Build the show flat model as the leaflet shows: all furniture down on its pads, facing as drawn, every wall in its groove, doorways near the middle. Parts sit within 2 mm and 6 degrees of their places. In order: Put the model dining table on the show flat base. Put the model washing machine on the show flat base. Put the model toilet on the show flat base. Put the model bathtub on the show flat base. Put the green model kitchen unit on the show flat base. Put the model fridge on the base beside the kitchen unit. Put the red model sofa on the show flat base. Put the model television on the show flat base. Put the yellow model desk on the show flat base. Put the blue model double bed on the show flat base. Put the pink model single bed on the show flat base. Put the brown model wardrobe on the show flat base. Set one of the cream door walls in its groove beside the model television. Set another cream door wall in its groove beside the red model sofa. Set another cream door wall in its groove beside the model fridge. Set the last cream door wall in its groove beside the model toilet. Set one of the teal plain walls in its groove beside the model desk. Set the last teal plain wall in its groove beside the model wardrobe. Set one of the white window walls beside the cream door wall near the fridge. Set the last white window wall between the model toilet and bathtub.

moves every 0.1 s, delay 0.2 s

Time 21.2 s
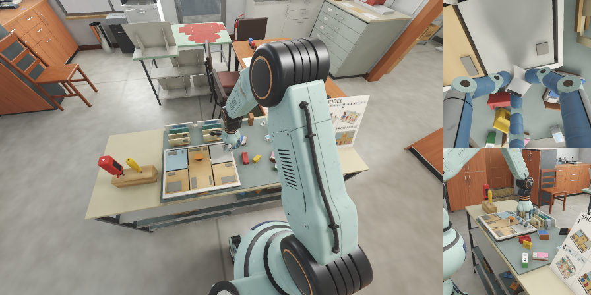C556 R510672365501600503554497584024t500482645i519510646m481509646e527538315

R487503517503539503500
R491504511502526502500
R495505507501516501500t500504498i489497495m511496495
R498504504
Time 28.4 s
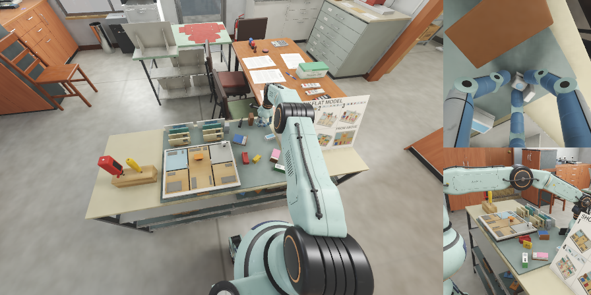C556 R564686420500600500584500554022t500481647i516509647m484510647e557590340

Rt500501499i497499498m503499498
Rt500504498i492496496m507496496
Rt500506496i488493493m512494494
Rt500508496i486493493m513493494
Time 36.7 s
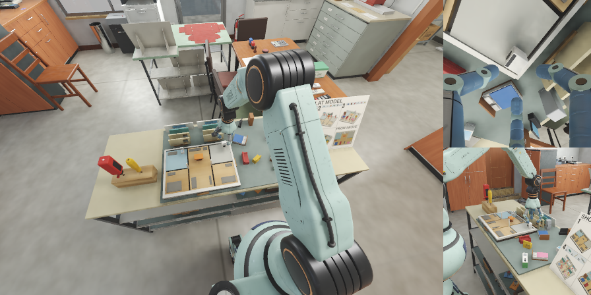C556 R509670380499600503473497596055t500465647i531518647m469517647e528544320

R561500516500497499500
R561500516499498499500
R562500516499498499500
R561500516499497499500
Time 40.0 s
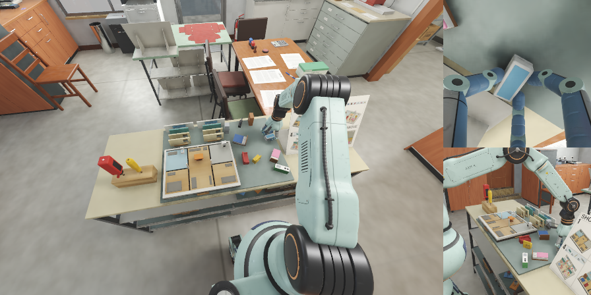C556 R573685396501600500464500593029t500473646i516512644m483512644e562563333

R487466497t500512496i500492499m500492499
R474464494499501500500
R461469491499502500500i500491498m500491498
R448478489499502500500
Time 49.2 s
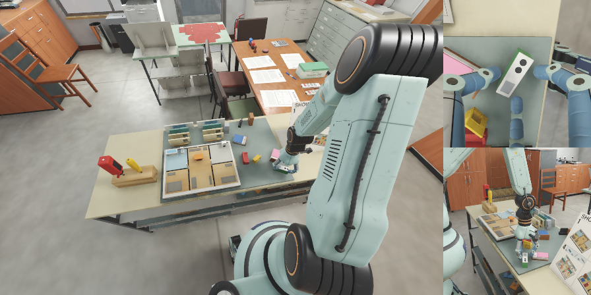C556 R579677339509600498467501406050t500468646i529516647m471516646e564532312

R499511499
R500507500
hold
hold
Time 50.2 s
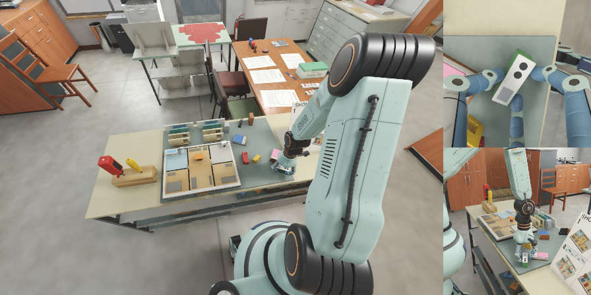C556 R578682338509600498467501406036t500475647i523513647m477513647e564536316

Rt500510495i490492494m509492494
R500496500i492493495
R500489500t500513495i493492496
R496480501t500511496i493493496m507494497
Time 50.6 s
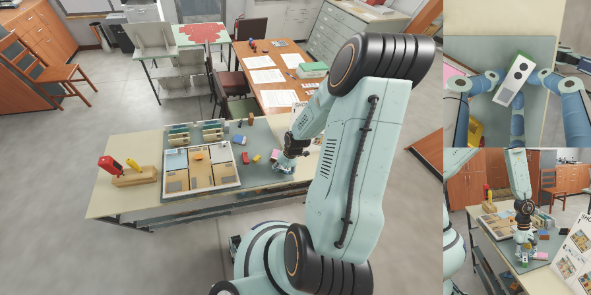C556 R578682338509600498467501406029t500476646i518512646m482512645e564536316

R489472502500499500500
R476470506501497500500
R461473510501495500500
R449481512500494500500
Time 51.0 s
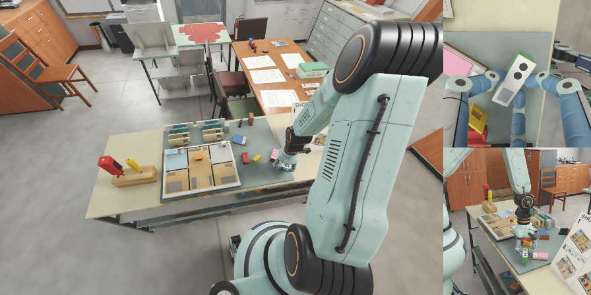C556 R576674338509600498467501406022t500476646i512511643m488511643e562530310

R443489514500493501500
R441495516500492501500t500512495i497493498m502493498
R441499516500492501500
R439500515500492501500
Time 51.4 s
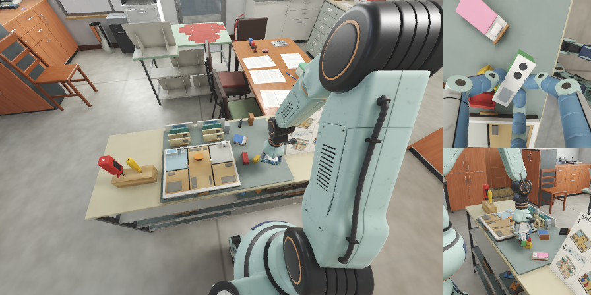C556 R555665344509600500476502403021t500476646i511511643m489511643e549524305

R439500515501492501500i496494497m504494497
R440500515501492501500
R439500516501492501500
R440500515501493501500
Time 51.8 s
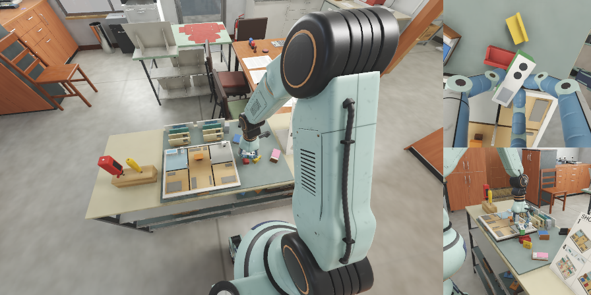C556 R529665350509600501488503401021t500476646i511511643m488511643e535527307

R439500515500493501500
R439500515500492501500
R439500515501492501500
R440502515501492500500
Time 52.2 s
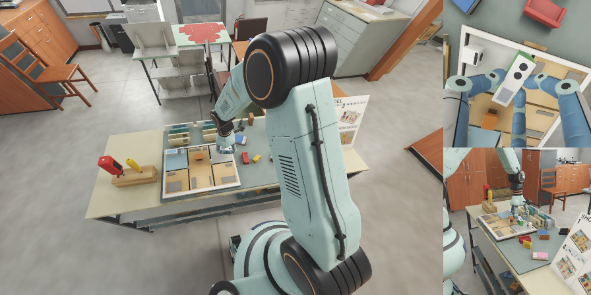C556 R506665356509600503498503400021t500476646i511511643m489511643e522532308

R440504515501492500500
R446509514501493501500
R455514512501494501500
R469517508501496501500
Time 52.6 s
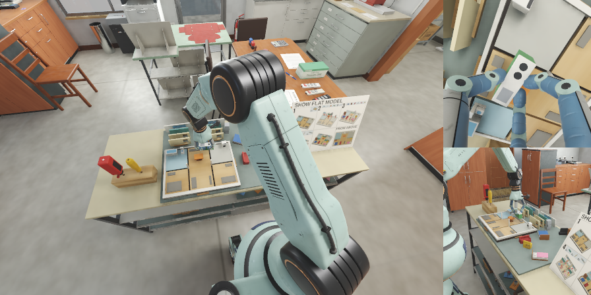C556 R480665363509599505510504401021t500476646i511511643m489511643e508542310

R486517504
R495513502
hold
hold
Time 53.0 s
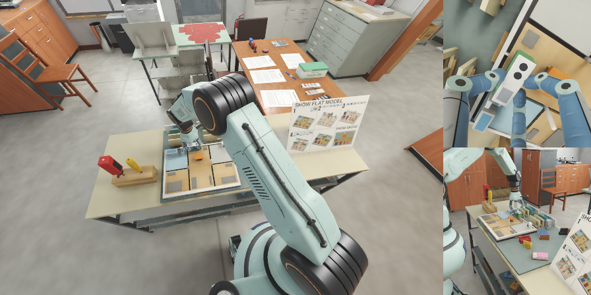C556 R462673367509599506517505402021t500476646i511511643m489511643e500553313

hold
R501502500500499500500
R501504500501499500500
R500505500502499500500
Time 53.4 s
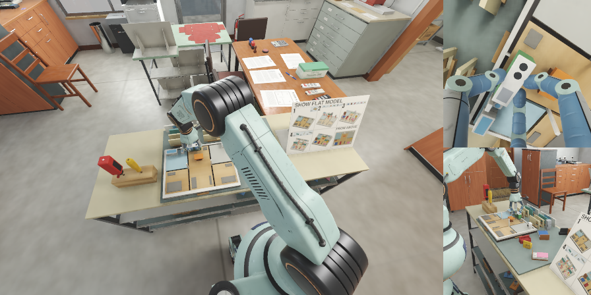C556 R462674367508599506517505402021t500476646i511511643m489511643e500554313

R500505500
R500506500
R500505501
R500505501i497493498m503494498
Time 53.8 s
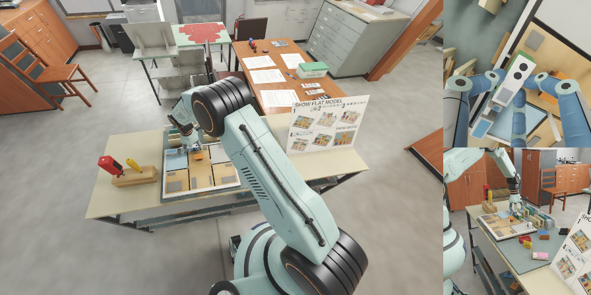C556 R462676368508599508519507402021t500476646i511511643m489511643e500555313

R500504500
hold
hold
R500500500
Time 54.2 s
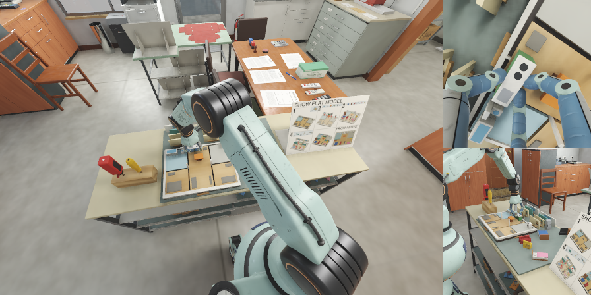C556 R462678368508599508519507402020t500476646i510511643m489511643e499556314

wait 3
Rt500510496i497495497m503495498
R500501500t500504499i499497499m501498499
R500502500t500499500i501500500m499500500
Rt500497500i503501500m497501500
Rt500495500i505502501m495502501
Rt500493500i513505502m488504502
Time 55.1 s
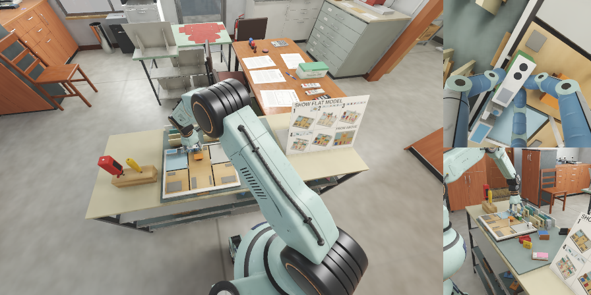C556 R462678368508599508519507402022t500474647i511512643m489511643e499556314

Rt500495500i513504503m488504503
Rt500499500m490502502
Ri506501502m494501502
Ri503500501
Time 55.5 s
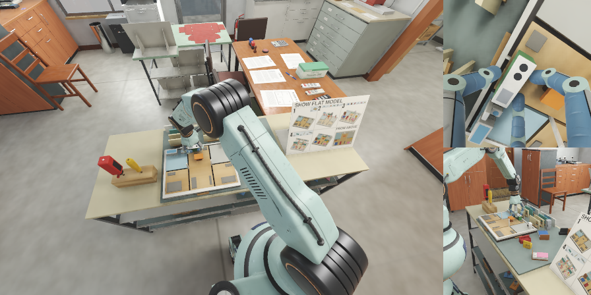C556 R462678368508599508519507402041t500468647i522515645m478515645e499556314

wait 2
R501499500
R501493500
R501486500
R505479504500506501500
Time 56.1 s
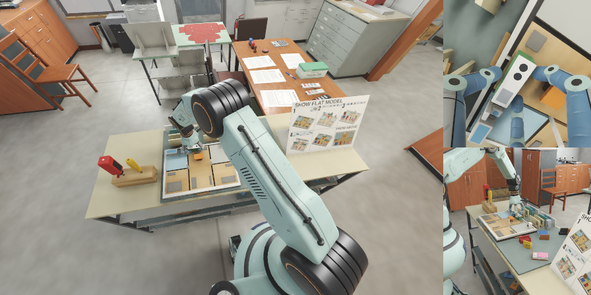C556 R462678368508599508519507402045t500469647i526516647m474515647e499556314

R512475510500513502500
R522477519500524503500
R531483527500534504500
R538490532500542504500
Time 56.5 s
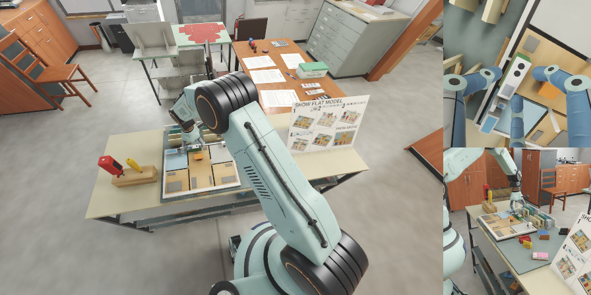C556 R465670370507599508509507401045t500469647i526516647m474515647e503551313

R543496536500546504500
R544499537500548504500
R545500538500550504500
R543501537499548503500
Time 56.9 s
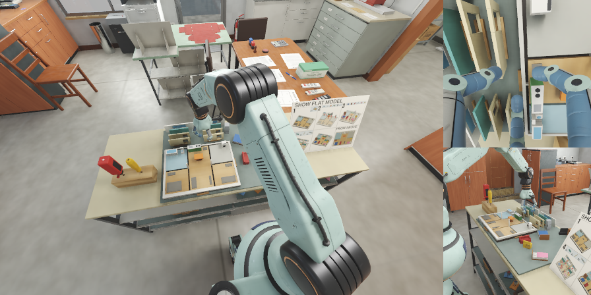C556 R478665381505600505459507409045t500469647i526516647m474515647e513551319

R542502536499546502500
R536502531499540502500
R528503524499531501500
R519506516499521501500
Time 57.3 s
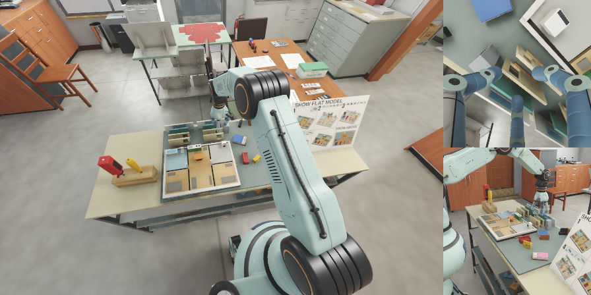C556 R499665399502600501405502469045t500469647i526516647m474515647e523558327

R512508510500513500500
R505505504500506500500
R501501501
hold
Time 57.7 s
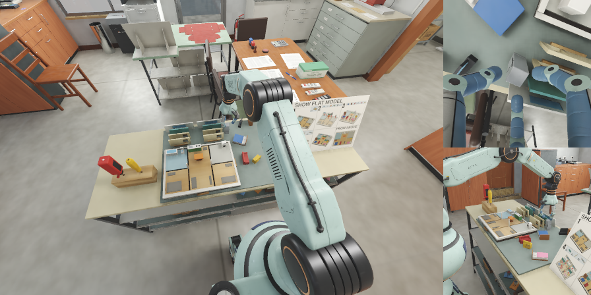C556 R508667407500600499400500502045t500469647i526516647m474515647e528566332

hold
R498505500501495500500
R497511501501492500500
R498516501501494500500
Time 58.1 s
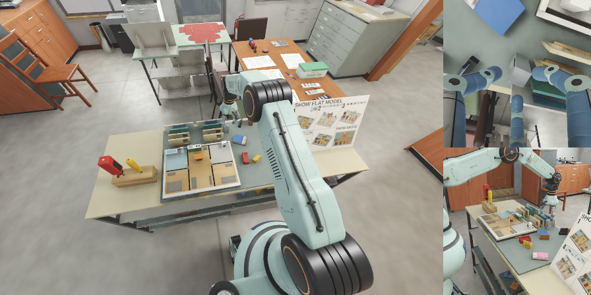C556 R509668407500600499400500504045t500469647i526516647m474515647e529566332

R500516501
R500510500
R500504500
hold
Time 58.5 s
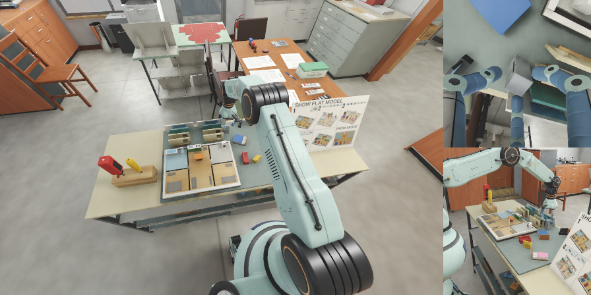C556 R508674408500600500400500497045t500469647i526516647m474515647e528569333

hold
Rt500512500i490494500m510494500
hold
Rt500512500i490494500m510494500
Rt500500499i497498498m503499498
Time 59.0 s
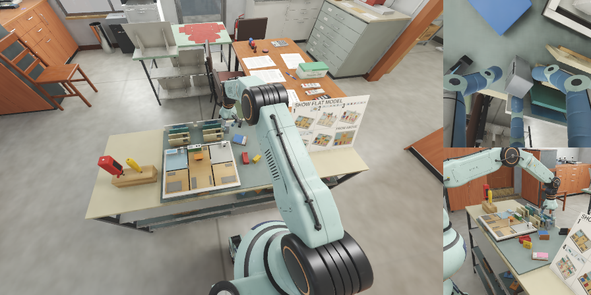C556 R508675408500600500400500497042t500471647i525515647m475515647e528570333

Rt500501497i493497495m507497495
Rt500504496i489495493m511495493
R500496500i489495495m510495495
R500489500i490496496m510496496
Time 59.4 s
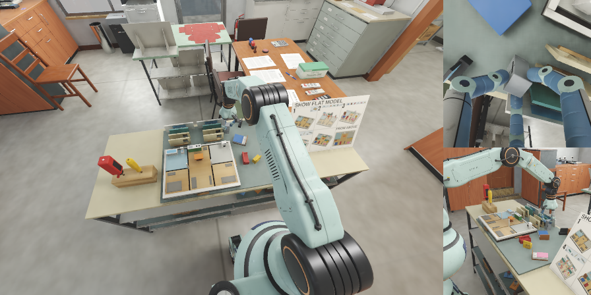C556 R508675408500600500400500497030t500479646i521511647m479511647e528570333

R499479499
R499469498500501500500m510497496
R496464495500505500500
R492467490500511500500
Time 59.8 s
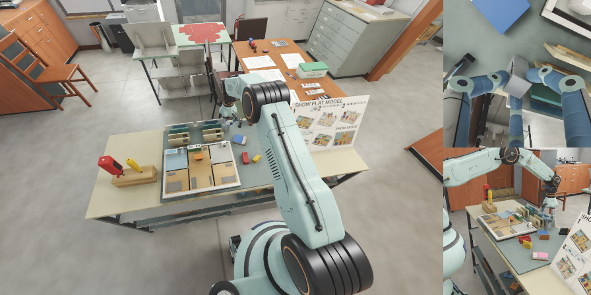C556 R508670407500600500400500497028t500480645i521510646m479510646e528567332

R485474483500519500500
R479483475500528500500
R472490467500536500500
R467496461500543500500
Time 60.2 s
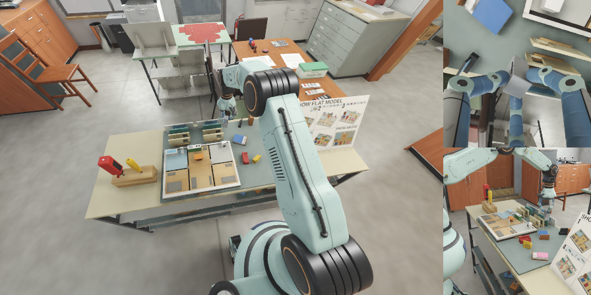C556 R504656403500600501401500514028t500480645i521510646m479510646e527555327

R465500459500546501500
R465501459500546501500
R467503462500543501500
R472507468500537501500
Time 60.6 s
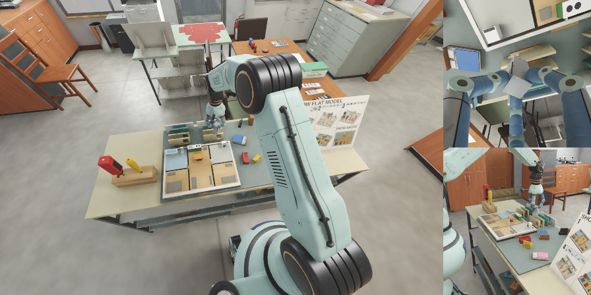C556 R493653389501600502422500562028t500480645i521510646m479510645e521544318

R479514476500528501500i490497496m510498496
R488521486499517501500
R494524492499509501500
R497521498t500503499
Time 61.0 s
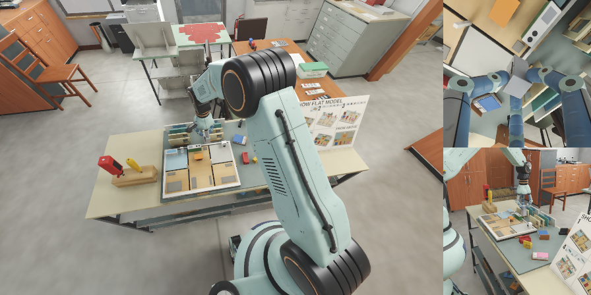C556 R479657373501600502474498596028t500480645i521510646m479510646e514541312

R499515499
R500506500500500500500
hold
hold
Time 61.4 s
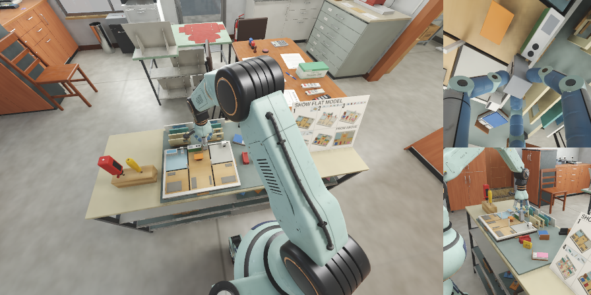C556 R477666371501600501482499598028t500480645i521510646m480511645e512545314

hold
R499502501500501500500
R497504501
R497505501499501500500
R498504501
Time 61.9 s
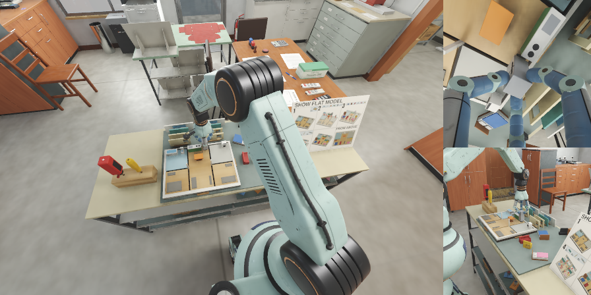C556 R477666371501600501482499598028t500480645i521510646m480511645e512546315

R500505501
R500505500i489497496
R500505500
R500503500
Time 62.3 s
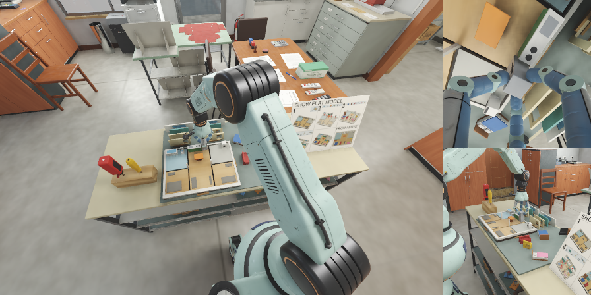C556 R476668371501600500483500599028t500480645i521510646m480511645e511548316

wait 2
Rt500502499i494498498m506498498
Rt500501500i499500500m501500500
Rt500498500i501501500m499501500
Rt500496500i503502500m497502500
hold
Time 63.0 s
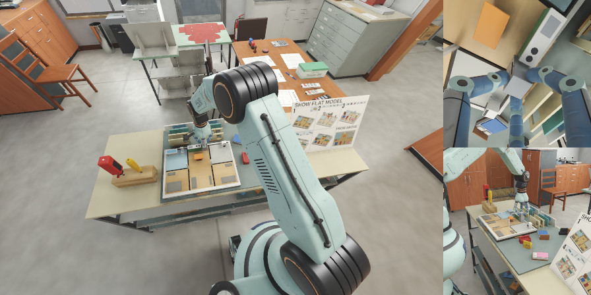C556 R476669371501600501483500599029t500480645i521510646m479511646e511548316

hold
Rt500497500i501501500
Rt500497501i501502500m499501500
Rt500496502i501502501m499501501
Rm499502501
hold
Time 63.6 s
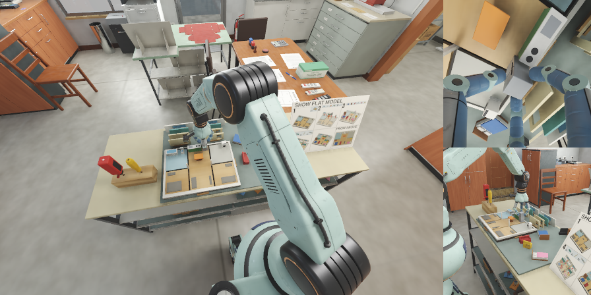C556 R476670371501600501483500599038t500474645i524513646m476513646e511548316

hold
R500497500
R500489500
R501483499500499500500
R504482498500497500500
R511484497500491500500
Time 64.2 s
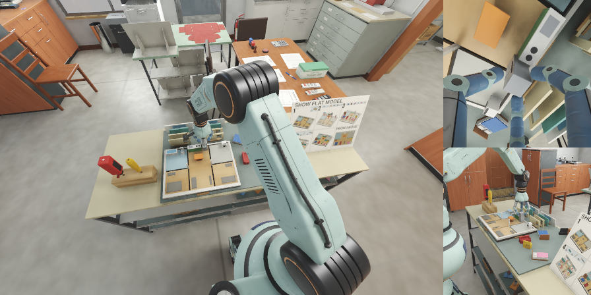C556 R476668371501600501483499599041t500472647i525514647m475514646e511547315

R523490494499482500500
R536495491499472500500
R549499487500461500500
R557500484500454500500
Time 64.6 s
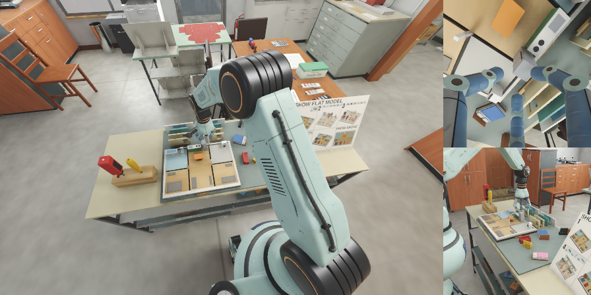C556 R481661370500600500469500595041t500472647i525514647m475514646e515541313

R561500483500451499500
R560500484499452499500
R556501485499454499500
R549503486500460499500
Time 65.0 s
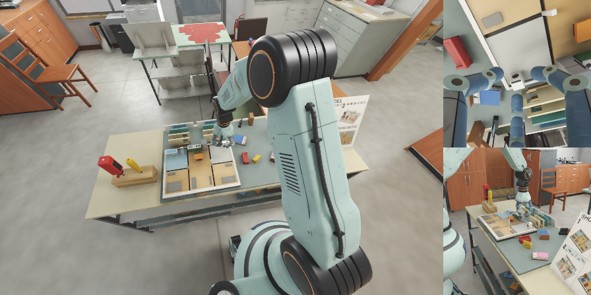C556 R505661364499600501417499556041t500472647i525514647m475514646e527532310

R536509490500471499500
R523516494500481499500
R511526497499489499500
R503529499
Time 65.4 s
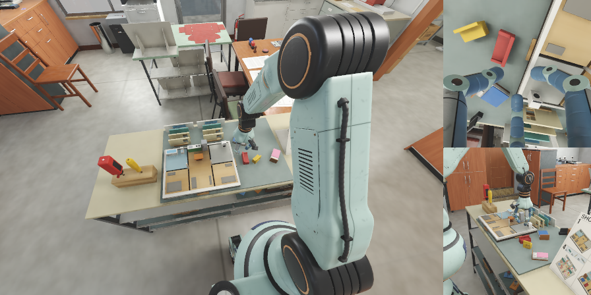C556 R525662358499600500400499502041t500472647i525514647m475514646e537528309

R501527500
R500518501501500500500
R500508500
R500502499
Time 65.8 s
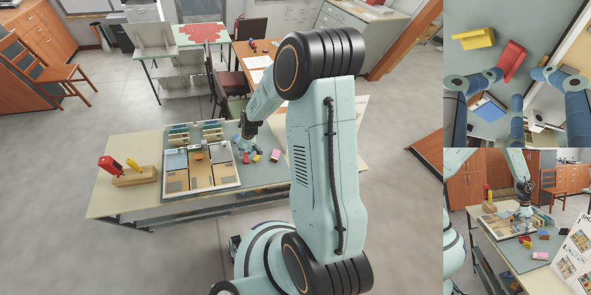C556 R529674357500600499400500492041t500472647i525514647m475514646e537534315

hold
hold
R500507500t500505500i495498500m504498500
R499514499
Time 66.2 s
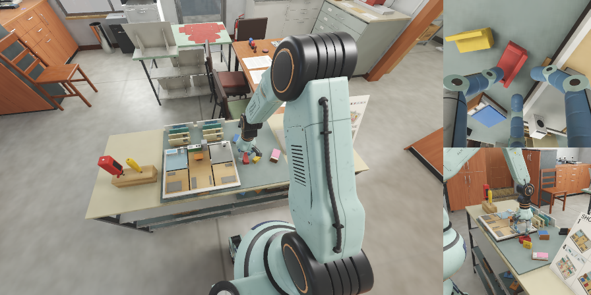C556 R529676357500600500400500492041t500472647i525514647m475514646e537536316

R499515499t500505500i495497500m504497500
R500513500t500501499i498499499m501499499
R500507500t500505498i494496497m505497498
R500502500t500501500i499499500m502499500
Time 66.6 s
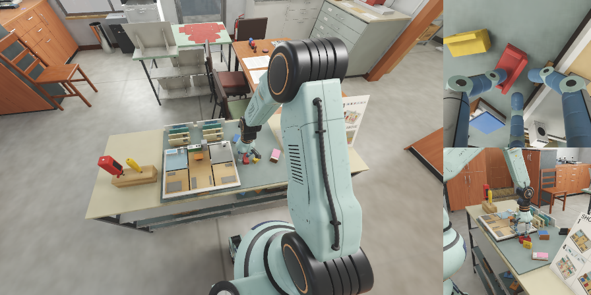C556 R528680356500600500400500492032t500476647i521512647m479513647e536539318

Rt500503499i497498499m503498499
Rt500504499i494497498m506497498
Rt500503501i498499501m502499501
Ri499499501
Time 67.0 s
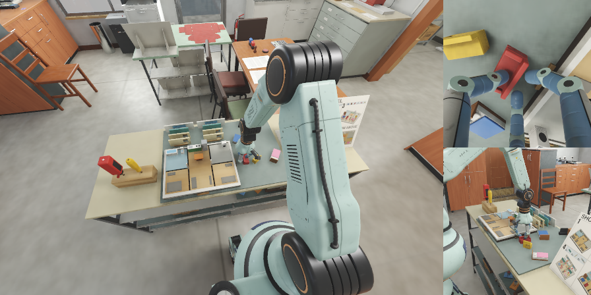C556 R528682356500600500400500492026t500479646i518510646m481511646e536540320

Rt500502501i499500502m501500502
Rt500504501i497498501m503498501
Rt500505500i496498500m504498500
Rt500505500i496497500m505497500
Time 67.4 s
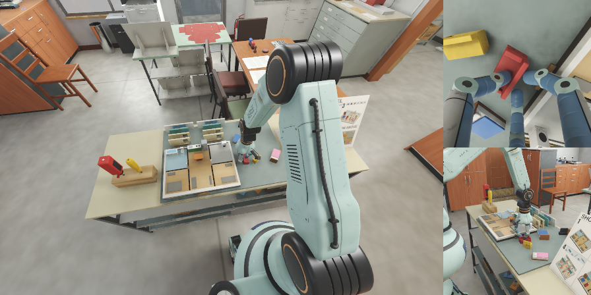C556 R528682356500600500400500492021t500482647i515509646m483510646e536540320

Ri495497500m505497500
Rt500501500i500499500m505497500
Rt500500499i501500499m505496499
Rm506496499
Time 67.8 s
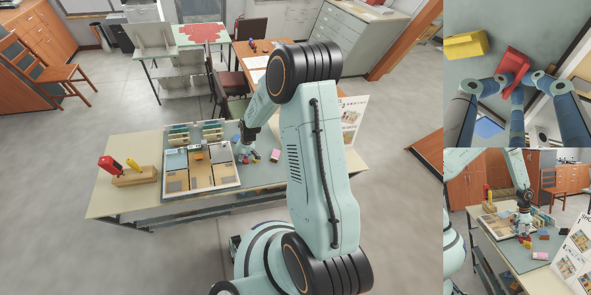C556 R528682356500600500400500492012t500486647i512507647m488508647e536540320

Rm506495499
Rt500505498i497498499m503497498
Rt500509496i491495496m506495495
Rt500513494i487492493m510492491
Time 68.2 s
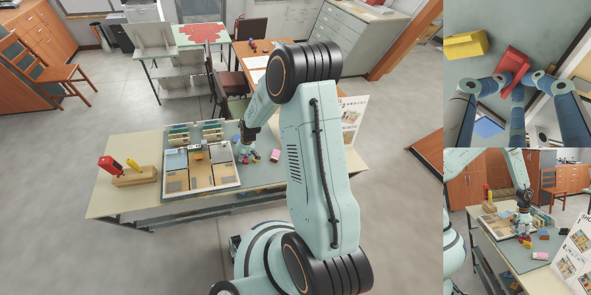C556 R528682356500600500400500492010t500484647i512507646m493506648e536540320

R500499500t500513494m511491491
R500492500i492493495
R499483499i493493495m509491493
R495473497m509490493
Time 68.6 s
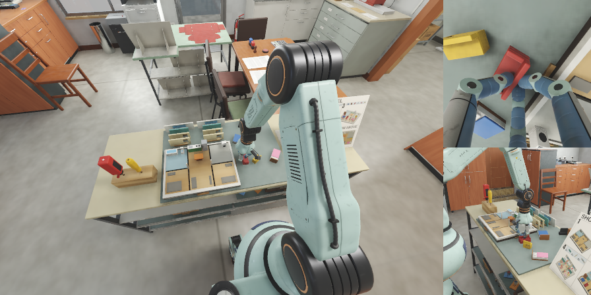C556 R528682356500600500400500492004t500486646i507506645m495505645e536540320

R488466493500499499500m508490493
R475464486
R463469479499498499500
R452478474499498499500i494492495m508489493
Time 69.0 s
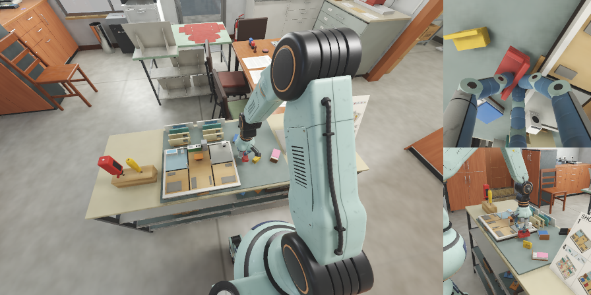C556 R526671355500600500400500492004t500486647i507506645m495505645e536532313

R446487470500498499500
R443494469500498500500
R442499468499498500500
R443501469499498499500i494492496m507489494
